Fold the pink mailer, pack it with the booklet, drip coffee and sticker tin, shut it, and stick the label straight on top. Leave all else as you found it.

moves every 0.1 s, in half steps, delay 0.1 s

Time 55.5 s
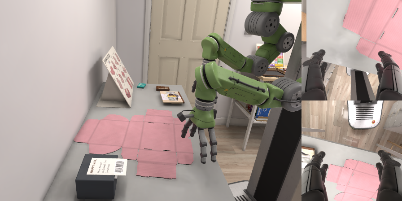C524 R573599506500600500531500405126t518426647i518574647m482574647r482426647e640564532 L550610414500600500469500595126t518574647i518426647m482426647r482574647e624563428

R503498500 L503498500
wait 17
R497502500 L500500500500498500500t500499500i500501500m500501500r500499500
R481506493t500506500i500494500m500494500r500506500 L499500498500486500500t500494500i500506500m500506500r500494500
R460512484497500500500t500512500i500489500m500489500r500511500 L497502497500472500500t500488500i500512500m500512500r500488500
R434522475494500500500t500511500i500489500m500489500r500511500 L495504494499456498500t500489500i500512500m500512500r500488500
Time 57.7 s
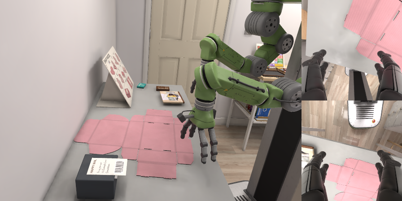C524 R569601505501600499531499405119t518432647i518567647m482567647r482433647e636566531 L550611413500600500459500591119t518567647i518433647m482433647r482567647e623563428

R412528467494500500500t500509499i500490499m500490499r500510499 L492506491497442497500t500491500i500511500m500511500r500489500
R402530465494500500500t500506500i500489500m500489500r500511500e410508469 L489506491497438497500t500494500i500511500m500511500r500489500
R399530465494500500500t500505500i500489500m500489500r500511500e412498470 L489506491499438498500t500495500i500511500m500511500r500489500e489502496
R402530465493500501500t500505500i500488500m500488500r500512500 L492504491497436500500t500495500i500511500m500511500r500489500
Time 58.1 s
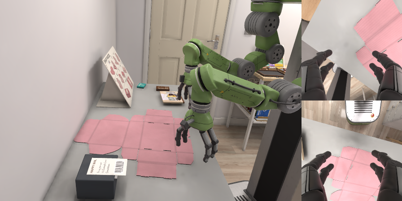C524 R548608497503600496531495405095t518443647i518554647m482554647r482446647e616568524 L547613411503600499423502564094t518557647i518447647m482447647r482553647e620564427

R404530464491500502500t500507500i500489498m500489498r500511498e411504473 L495504491497436500500t500493500i500511497m500511497r500489497e492500497
R404530464491500502500t500508500i500489493m500489493r500511493 L492504491499436498500t500492500i500511493m500511493r500489493
R402530465493500501500t500508500i500488487m500488487r500512487 L492506491500436497500t500491500i500512487m500512487r500488487
R401530464494500502500t500508498i500488486m500488486r500512486 L491506489500436497500t500491497i500512487m500512487r500488487
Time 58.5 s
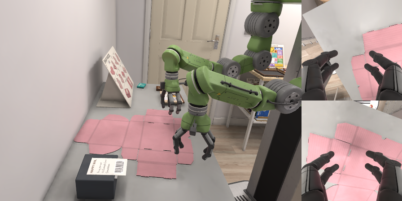C524 R527615490505599491531490406070t518452647i518538640m482538640r482462640e596567518 L545614409504600500402504520070t518548647i518462640m482462640r482538640e617564426

R405528466493502504500t500509494i500496493m500496493r500504493 L491506489500438497500t500491493i500504493m500504493r500496493
R424522473493502504500t500509491i500496496m500496496r500504496 L492506491500438497500t500492490i500503496m500503496r500497496
R448514482t500510487 L495504491500436497500t500490487i500502498m500502498r500498498
R474506491t500510493i500497499m500497499r500503499 L495504491500436497500t500489495i500506497m500506497r500494497
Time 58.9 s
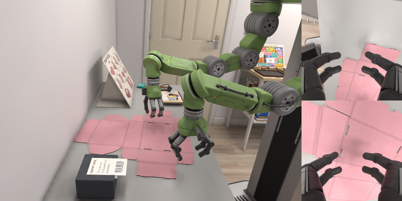C524 R509620484506599488531487406051t518464637i518531631m482531631r482469631e580563514 L543616407506600503404507473050t518535636i518469631m482469631r482531631e613565424

Rt500509500i500489495m500489495r500511495 L494504490502436499500t500502501i500501499m500501499r500499499
Rt500498502i500500499m500500499r500500499 L494504490502438499500t500501499
R503498500498500501500t500499496i500502500m500502500r500498500 L492506491500438497500t500499496
Rt500500495i500502501m500502501r500498501 L492506491502436499500t500496496i500503499m500503499r500497499
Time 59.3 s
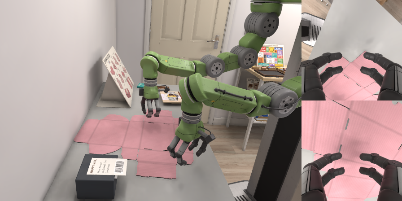C524 R508620483504599487531486406044t518468635i518528630m482528630r482472630e580563514 L541617405506600506427509432046t518533633i518470630m482470630r482530630e611566421

R501500502i500502501m500502501r500498501 L492506491503436500500t500493498i500511496m500511496r500489496
Rt500501499 L492504491503436500500t500501500i500501500m500501500r500499500
L494504490503436500500t500500499i500496502m500496502r500504502
L494504490503438500500t500502499
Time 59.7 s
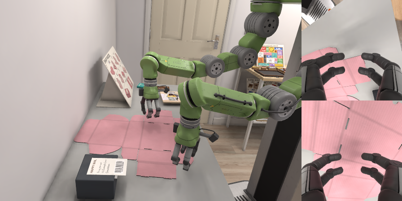C524 R508621483504599487531486406043t518470631i518529630m482529630r482471630e580564514 L538619403503599511468511406040t518530632i518474630m482474630r482526630e610568419

L495506491503438500500i500496501m500496501
L492506491503436500500
L492506491503438500500
L495502494503450500500
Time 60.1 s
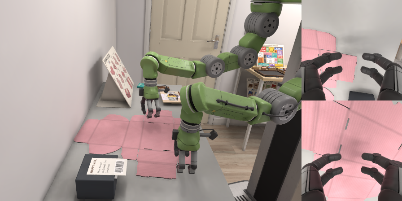C524 R508621483504599487531486406043t518470631i518530631m482530631r482470631e580564514 L536620401498599513514513402044t518530631i518470631m482470631r482530631e610570417

L499502496503464500500
L500502497500480500500
hold
hold
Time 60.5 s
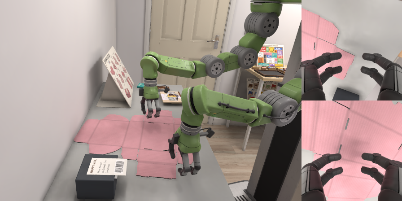C524 R508621483504599487531486406043t518470631i518530631m482530631r482470631e580564514 L535621400496599513531514406044t518530631i518470631m482470631r482530631e610571417

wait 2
L504498502
L506496500
R504498502 L504496502
hold
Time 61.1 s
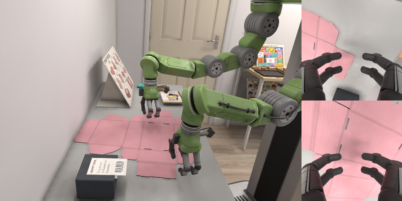C524 R508621483504599487531486406043t518470631i518530631m482530631r482470631e580564514 L536621400496599513531514406044t518530631i518470631m482470631r482530631e611571417

hold
hold
R501494502e496494498 L503492500e499496498
R503480500e496482498 L503480500e499484498
R503464500e496472498 L503464500e497470497
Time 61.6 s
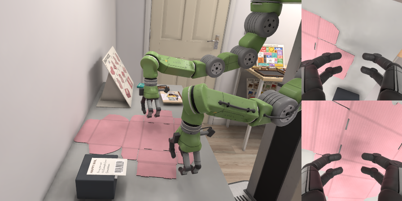C524 R508619483504599487531486406043t518470631i518530631m482530631r482470631e580562514 L536619400496599513531514406044t518530631i518470631m482470631r482530631e611570417

R503458500e496466498 L503456500e496464498
R501464502e496466498 L504464502e496468498
R501470502e496470498 L503472500e499470498
R501474502e496472498 L501476502e499470498
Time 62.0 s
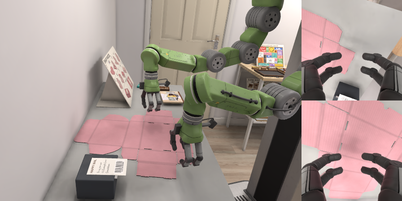C524 R508611483504599487531486406043t518470631i518530631m482530631r482470631e580556514 L536611400495599513531514406044t518530631i518470631m482470631r482530631e611564417

R503484500e499474498 L501484502e499474498
L503494500
hold
Re496500498 Le499498498
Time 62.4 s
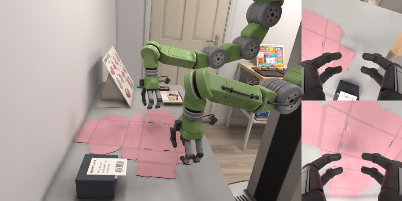C524 R508610483504599487531486406043t518470631i518530631m482530631r482470631e580552514 L536610400496599513531514406044t518530631i518470631m482470631r482530631e611561417

hold
hold
B503505492
B508513477
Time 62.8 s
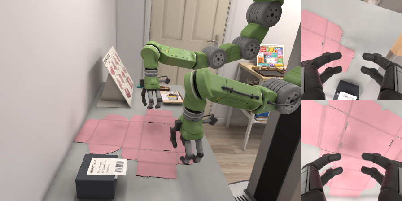C524 R508609484504599487530486406043t518470631i518530631m482530631r482470631e580553514 L535609401496599513530514406044t518530631i518470631m482470631r482530631e610561417

R502500499 B514522460
B519530447
B523535438
B524537434
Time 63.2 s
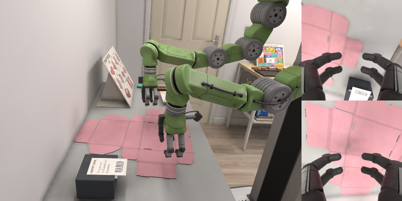C524 R505610494502599486516486402043t518470631i518530631m482530631r482470631e580552513 L519609408498599513516514402044t518530631i518470631m482470631r482530631e596560413

B524536435
B522533441
B518527451
B512519466
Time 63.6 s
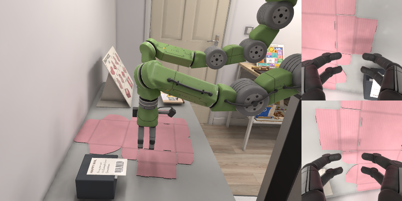C524 R503610506500599486498486401043t518470631i518530631m482530631r482470631e581553512 L502610419500599514498514401044t518530631i518470631m482470631r482530631e579560411

B506509483
hold
hold
hold
